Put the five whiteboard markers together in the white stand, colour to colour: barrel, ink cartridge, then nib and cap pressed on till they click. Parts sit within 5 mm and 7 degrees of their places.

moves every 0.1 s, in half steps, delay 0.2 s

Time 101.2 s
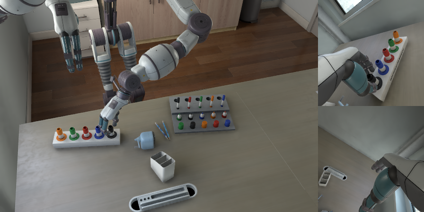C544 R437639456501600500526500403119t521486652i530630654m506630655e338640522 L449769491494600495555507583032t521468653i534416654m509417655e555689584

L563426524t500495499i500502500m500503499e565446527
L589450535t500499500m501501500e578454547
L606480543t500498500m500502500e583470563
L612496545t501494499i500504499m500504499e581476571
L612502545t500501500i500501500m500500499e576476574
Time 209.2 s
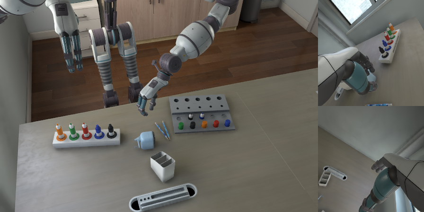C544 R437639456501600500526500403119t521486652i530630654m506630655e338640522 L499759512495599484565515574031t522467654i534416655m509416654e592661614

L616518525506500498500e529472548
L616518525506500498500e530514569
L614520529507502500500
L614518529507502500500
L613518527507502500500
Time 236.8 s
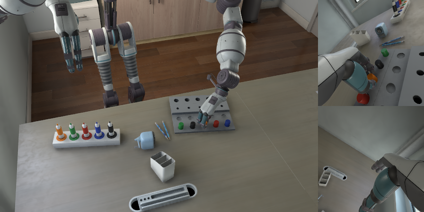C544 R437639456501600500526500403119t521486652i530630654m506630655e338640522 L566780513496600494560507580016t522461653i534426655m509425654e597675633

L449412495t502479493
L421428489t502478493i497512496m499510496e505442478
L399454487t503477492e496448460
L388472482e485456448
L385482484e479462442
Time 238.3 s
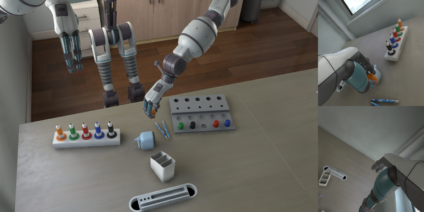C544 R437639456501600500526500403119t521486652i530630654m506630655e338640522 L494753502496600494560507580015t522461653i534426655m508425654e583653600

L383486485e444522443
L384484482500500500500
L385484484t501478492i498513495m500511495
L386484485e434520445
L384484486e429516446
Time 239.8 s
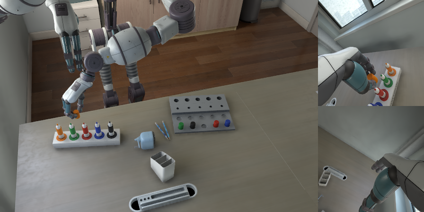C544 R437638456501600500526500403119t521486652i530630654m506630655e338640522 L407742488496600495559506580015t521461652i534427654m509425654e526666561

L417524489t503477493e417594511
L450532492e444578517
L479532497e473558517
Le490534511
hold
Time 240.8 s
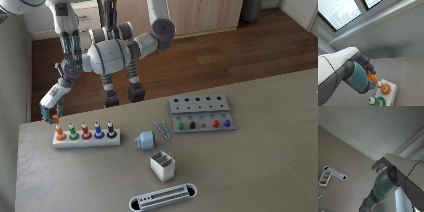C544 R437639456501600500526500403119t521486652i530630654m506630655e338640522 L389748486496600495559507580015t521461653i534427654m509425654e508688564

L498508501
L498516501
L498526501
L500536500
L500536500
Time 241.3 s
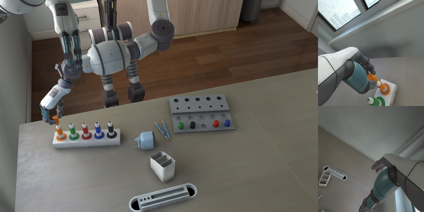C544 R437639456501600500526500403119t521486652i530630654m506630655e338640522 L389751486496600495560507580015t521461653i534427654m509425654e508690564

L500530500
L500524500
L500516500
hold
hold
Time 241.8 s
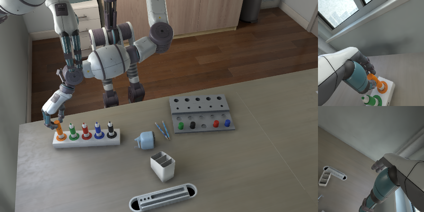C544 R437639456501600500526500403119t521486652i530630654m506630655e338640522 L389758486496600495560507580015t521461653i534427654m509425654e506694566

hold
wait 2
L500510500
L500518500
L500526500e496504500
L502530499e496506500
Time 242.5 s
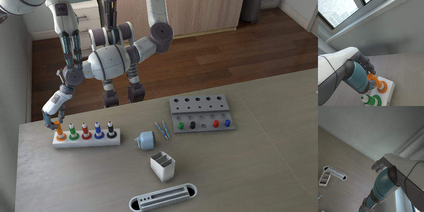C544 R437638456501600500526500403119t521486652i530630654m506630655e338640522 L389758486496600494560507580015t521461653i534427654m509425654e506694566

L502532499
L502534499
hold
L503530498
L503516498
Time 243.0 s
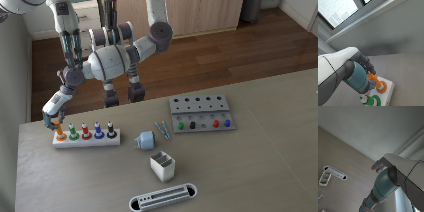C544 R437639456500600500526500403119t521486652i530630654m506630655e338640522 L388759486495600494560508580015t521461653i534427654m509425653e506694566

L503502498
L502500496
hold
L502502499
hold
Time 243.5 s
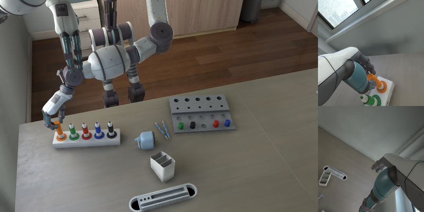C544 R437639455501600500526500403119t521486652i530630654m506630655e338640522 L389759486496600495559507580015t521461653i534427654m509425653e506693566

hold
hold
L500502500t501488497i499506498m500505498
L500500500t501500500i500501500m500501500
Lt500501500i500499500m500499500
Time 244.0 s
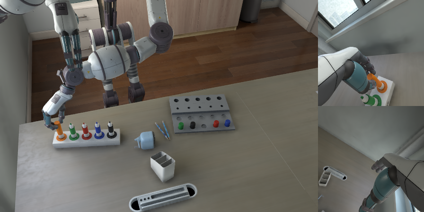C544 R437638456501600500526500403119t521486652i530630654m506630655e338640522 L389758486496600494559507580015t521461653i534427654m509425654e506693566

hold
Lt500500499i500499500m500499500
Li500499500m500499500
Lt500504500i500495500m500495500
Lt500509501i500488500m500489500
Li499488500m500490500
Lt500504500i499494500m500495500
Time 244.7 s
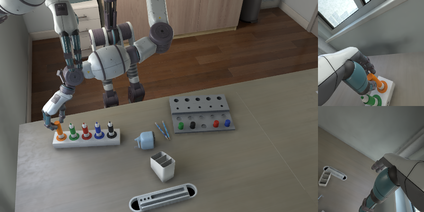C544 R437638456501600500526500403119t521486652i530630654m506630655e338640522 L389758486496600494559507580025t521466653i534421654m509420654e506693566

hold
L500488500
L500462500
L516436502
L542424506e551458491
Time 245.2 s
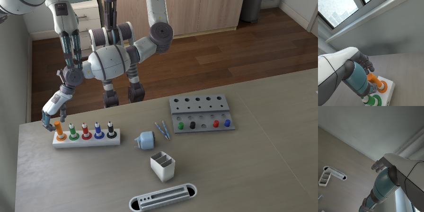C544 R437639456501600500526500403119t521486652i530630654m506630655e338640522 L389757486496600494559507580039t521471653i534413654m509413654e507692565

L577440512502500499500
L604468514
L618500517e606498532
L621516518e606502539
L619520519e604500543
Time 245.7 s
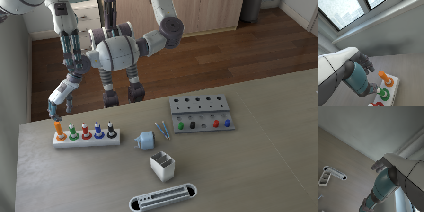C544 R437639456501600500526500403119t521486652i530630654m506630655e338640522 L405743488496600494559507580039t521471653i534413654m509413654e526686568

L619522519e600500548
L618522517e595498551
L620520516e591494553
L619520519e588492555
L619522519e584492557
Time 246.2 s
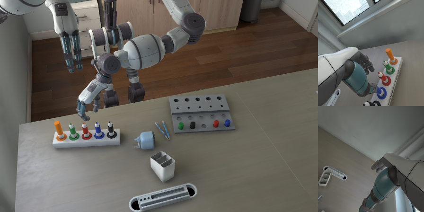C544 R437638456501600500526500403119t521486652i530630654m506630655e338640522 L435748493496600494560507580039t521471653i534413654m509413654e551686580

L618520517e579488561
L618520517e575486561
L618520517e572484563
L616520518e569484563
L618520517e564482563
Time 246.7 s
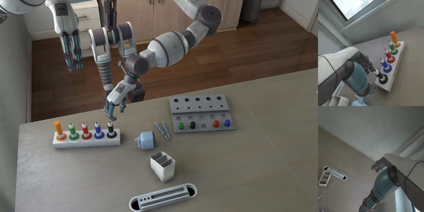C544 R437638456501600500526500403119t521486652i530630654m506630655e338640522 L464753498496600494560507580039t521471653i534413654m509413654e571683596

L618520517e560480564
L620520516e554480562
L618520517e552480562
L619522519e546480561
L618520517e542482558
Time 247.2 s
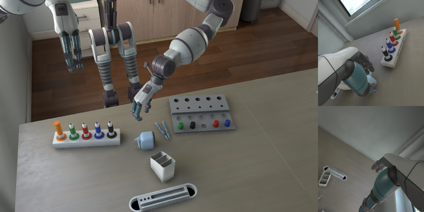C544 R437638456501600500526500403119t521486652i530630654m506630655e338640522 L494757503496600494560507580039t521471653i534413654m509413654e585679612

L617518515e537482557
L616526518e533490555
L610536515e525500550
L600552514e514512541
L571558511e503520527
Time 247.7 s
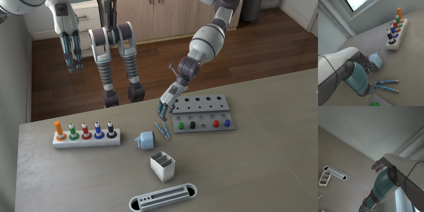C544 R437638456501600500526500403119t521486652i530630654m506630655e338640522 L523763508496600495560507580039t521471653i534413654m509413654e594676626

L542554506500498500500e497522514
L513538501e495518503
L501522502500500500500e497510499
hold
hold
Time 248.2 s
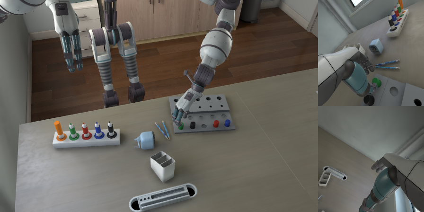C544 R437639456500600500526500403119t521486652i530630654m506630655e338640522 L536775510495600495559507580039t521472653i534413654m509413654e594681629

hold
hold
hold
L502520499t500497500i500503500m500502500
L502538499t500496500i500505500m500504500
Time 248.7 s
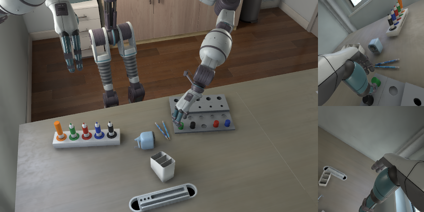C544 R437639456501600500526500403119t521486652i530630654m506630655e338640522 L536775510496600495559507580039t521472653i534413654m509413654e594680629

L501544502t500496500
L502532499t500497500i500505500m500504500
L501516497t500497500i500505500m500504500
Lt500497500i500505500m500504500
L498500501t500497500i500505500m500504500
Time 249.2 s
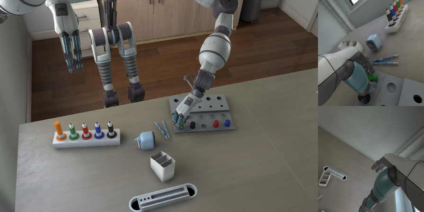C544 R437638456501600500526500403119t521486652i530630654m506630655e338640522 L537783510495600495559507580027t522466653i534420655m509418654e592685628

Lt500497500i500505500m500504500
Lt500497500i500505500m500504500
Lt500501500i500501500m500504500
Lt500497499i500503499m500501500
Lt501487497i499507498m500504498
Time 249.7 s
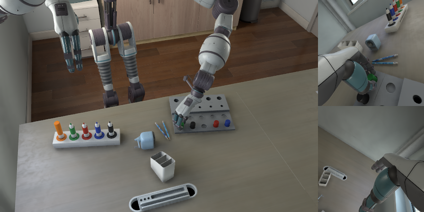C544 R437639456501600500526500403119t521486652i530630654m506630655e338640522 L536783510496600495559507580020t522464653i534425655m509424654e592685629

Lt502478494i498510496m499507496
Lt501484495i498508497m499506497
Lt502484495i498509497m500507497
Lm500507498
Lt501485496
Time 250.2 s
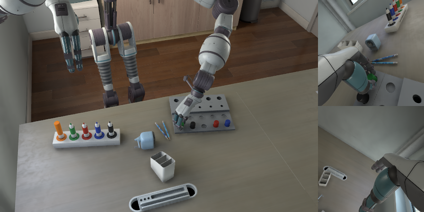C544 R437639456501600500526500403119t521486652i530630654m506630655e338640522 L536783510496600495559507580016t522462652i534426654m509424654e592685629

L500486500i499510497
L500462500
L491432497e516460502
L475410495e516450495
L447408491
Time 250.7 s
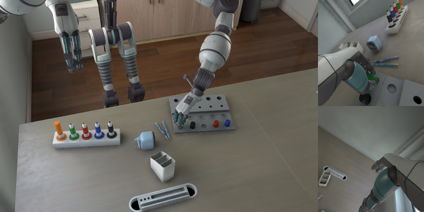C544 R437638456501600500526500403119t521486652i530630654m506630655e338640522 L536776510496600494559507580016t521462653i534427655m509425654e593681629

L420426487t502481495i498510497m500508497
L397450483t503479494i497511496m500509496
L388466482t502481494e475496447
L384474482t502483495i498510497m499507497e469502441
L384476482e464508440
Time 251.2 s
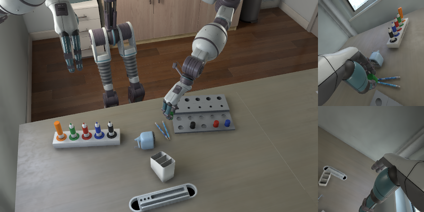C544 R437639456501600500526500403119t521486652i530630654m506630655e338640522 L516760506496600495559507580016t521462653i534427655m509425654e592675621

L382478483t502484495i498509497e458514439
L384478482e454516439
L384478482e450516437
L384480482e446518438
L384480482e440516436
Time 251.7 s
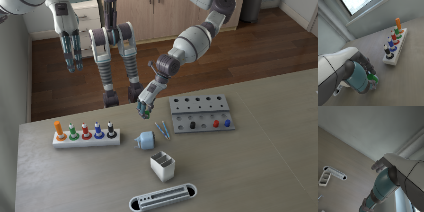C544 R437638456501600500526500403119t521486652i530630654m506630655e338640522 L487754501496600495559507580016t521462653i533426655m509425654e581678606

L384478482e437514436
L384476482e433512436
L384478482e429514438
L384476482e425510439
L384478482e421508439
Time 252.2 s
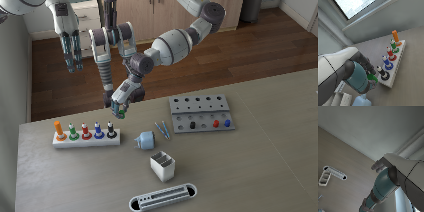C544 R437639456500600500526500403119t521486652i530630654m506630655e338640522 L458749496496600495559507580016t521462653i533426655m509425654e565681589

L384480482e417508441
L384478482e412504445
L384478482e410502449
L384480482e406500451
L385492484t502482495i498511497m500508497e405506456
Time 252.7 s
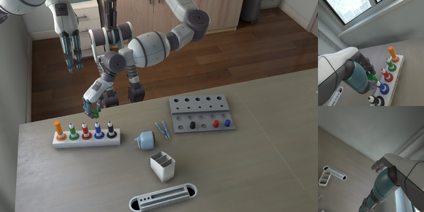C544 R437638456501600500526500403119t521486652i530630654m506630655e338640522 L429743491496600495559507580016t521462653i533426655m509425654e544682575

L389506483t502479494i498512496m500509496e405512463
L413520487t503477493i498513495m500510496e421516477
L450532492
L481530496
hold
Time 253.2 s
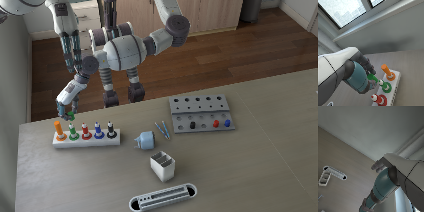C544 R436639455501600500526500403119t521486652i530630654m506630655e338640522 L405746487496600495559506580016t521462653i534427655m509425654e524685566

Lt502483495i498510497m499507497
Lt502484495i498509497
L500502500
hold
hold
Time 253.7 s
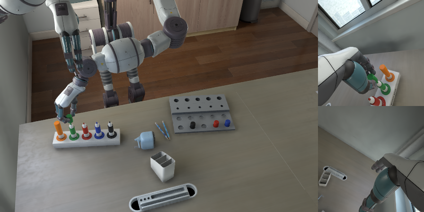C544 R437639456501600500526500403119t521486652i530630654m506630655e338640522 L405748487496600495559507580016t521462653i533426655m509425654e523687567

L500504500
L499510498503500501500
L497522499
L499530498
L500536500
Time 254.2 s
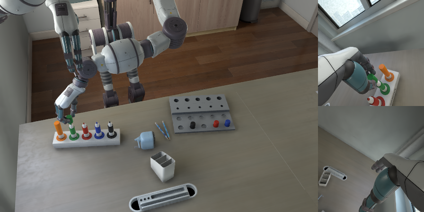C544 R437638456501600500526500403119t521486652i530630654m506630655e338640522 L404750487495600496559506580016t521462653i533426655m509425654e522688567

L500534500
L500526500
L500520500
hold
hold
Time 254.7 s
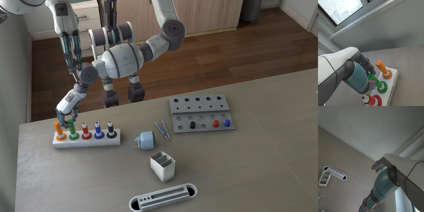C544 R437638456501600500526500403119t521486652i530630654m506630655e338640522 L404757487495600496559506580016t521462653i533426655m509425654e520692568

Lt502483495i499510496
Lt502484496i499510497
hold
L500506500i498509497
L500516500t502482495
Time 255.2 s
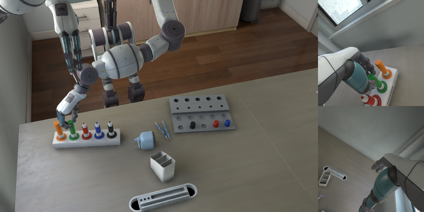C544 R437639456501600500526500403119t521486652i530630654m506630655e338640522 L404758487495600496559506580016t521462653i534427655m509425654e520692569

L500522500e498506501
L501528502t502480494i498511496m500508497e498508501
L502532499t503478493i498512496m500509497e497516507
L502534499t502477493e496528512
Le494530513
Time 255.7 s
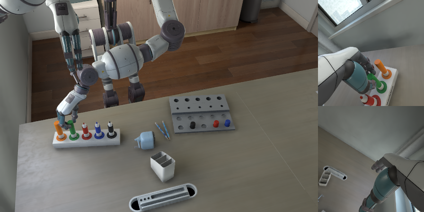C544 R437638456500600500526500403119t521486652i530630654m506630655e338640522 L404759487495600495559507580015t521462653i534427654m509425653e520692569

Li497512496
L503524498e499520510
L503506498e501518509
L503500498
L503500498
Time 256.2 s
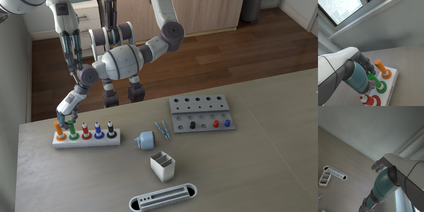C544 R437639456500600500526500403119t521486652i530630654m506630655e338640522 L404759487495600496559507580015t521461653i534427655m509425654e520696570

hold
Lm499510495
hold
Lt502481494i498511496m499509496
L499502498t502484496i498509497m500507498
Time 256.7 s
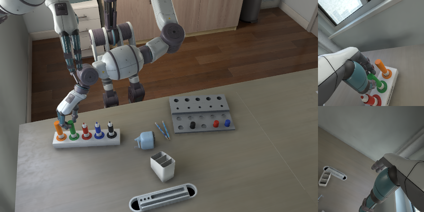C544 R437638456501600500526500403119t521486652i530630654m506630655e338640522 L404758487495600496559506580016t521461653i534427655m509425654e520696570

Lt501488497i499507498m500505498
Lt500496499i499502499m500502499
L500500500t500499500i500499500m500500499
Lt500500499
Lt500500499m500499500
Lt500501500i500499500
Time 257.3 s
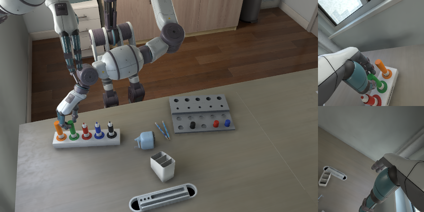C544 R437638456501600500526500403119t521486652i530630654m506630655e338640522 L404758487495600496559506580019t521463653i534425655m509423654e520696570

Lt500502500i500497500m500497500
Lt500506500i500491499m500492500
Lt500508500i499488499m500490500
Lt500506500
Lt500502500i500496500
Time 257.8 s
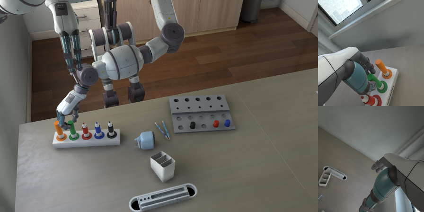C544 R437638456501600500526500403119t521486652i530630654m506630655e338640522 L404758487495600496559506580030t521468653i534419654m509417654e520696570

hold
L501486502
L501462502
L518438503
L548430507e555462500
